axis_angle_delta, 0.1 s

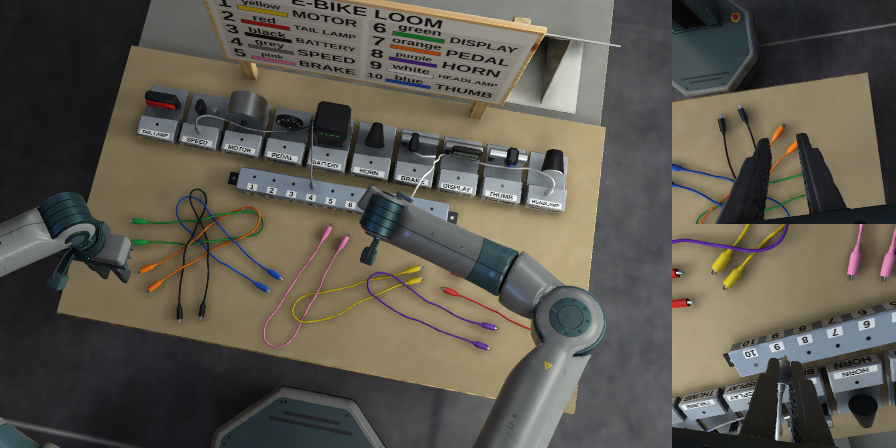R 686 -124 950, 28 -14 -95, 44 90 0, 12. L 447 399 1032, -18 -1 -98, 0 100 -1, 29. Base. Camera 340 -67 2308, 22 5 -98, 19 -98 -1

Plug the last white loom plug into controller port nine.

right position: 3.2 -1.9 -1.2; rotation: -0.36 -0.86 0.36 19.3; gripper: 0.0
left position: 0.0 0.0 0.0
base: 0.0 0.0 0.0
